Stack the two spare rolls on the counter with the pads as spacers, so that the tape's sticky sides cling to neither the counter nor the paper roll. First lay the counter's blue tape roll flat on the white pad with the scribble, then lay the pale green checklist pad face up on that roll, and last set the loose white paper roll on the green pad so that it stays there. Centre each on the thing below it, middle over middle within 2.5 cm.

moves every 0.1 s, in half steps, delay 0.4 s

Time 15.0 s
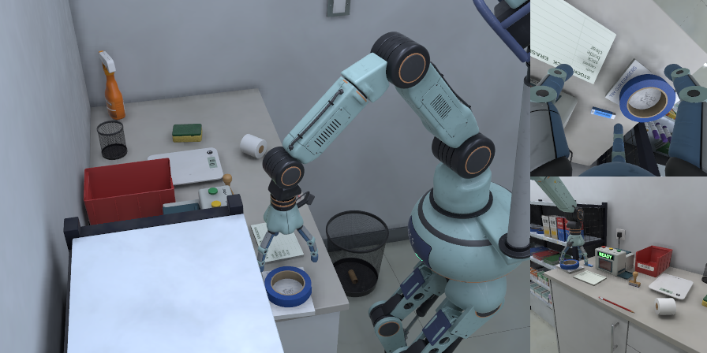C537 R504767542500600499525499403138t500423647i567539647m433538647e570655571

R489526568
R493526543
R496524523
R499518509
R501512502
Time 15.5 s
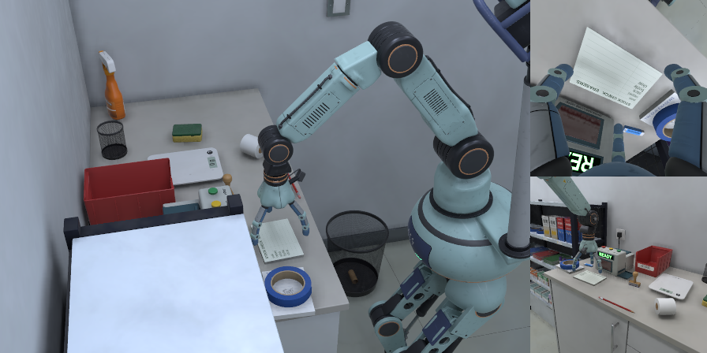C537 R501770565500600500526499403138t500423647i567539647m433538647e568654579

hold
R500502500500498500500
hold
hold
R499514498
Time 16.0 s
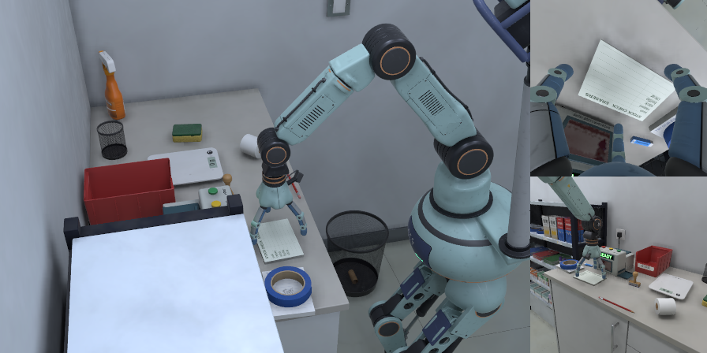C537 R500775570500600500526500403138t500423647i567539647m433538647e565656581

R501526497
R501530497
R499526498
R499520498500498500500
R499512498
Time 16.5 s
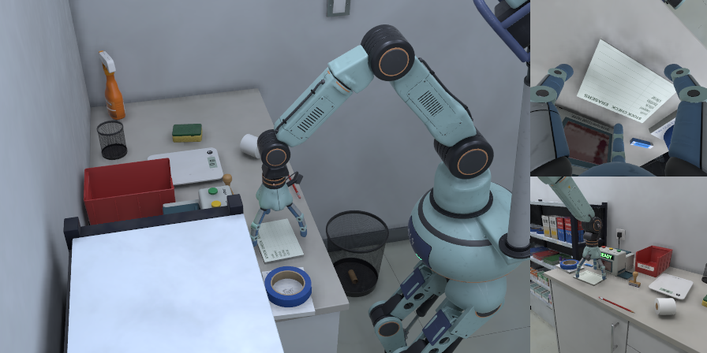C537 R500777569500600500527500404138t500423647i567539647m433538647e564657581

R500506500m500501500
hold
hold
Rt500512500i490494500m510495500
hold
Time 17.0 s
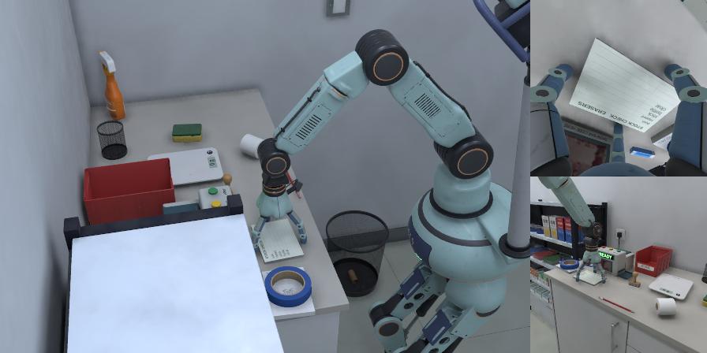C537 R500782569500600500527500404138t500423647i567539647m433538647e561659580

Rt500512500i490494500m510494500
R500504500500500500500t500500501i497498501m503498501
Rt500503502i493495502m508495502
Rt500507502i487492503m513493503
R500498500t500509501i486492502m514492502
R500486500t500510500i485492501m515492501
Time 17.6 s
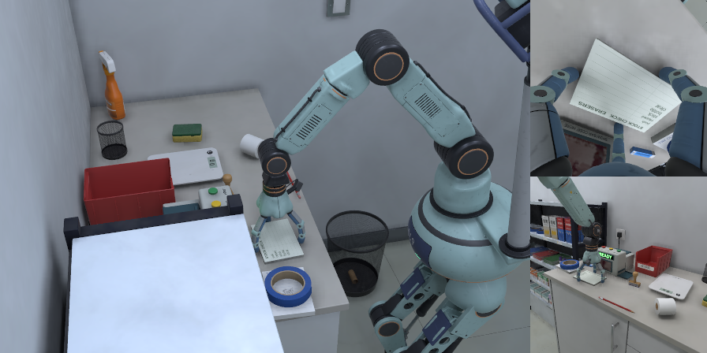C537 R500782569500600500527500404122t500432646i559535646m440535646e562659580

R502464493
R502440482500502500500
R504428466500504500500
R507426444500506500500t500508501
R511438421500506500500
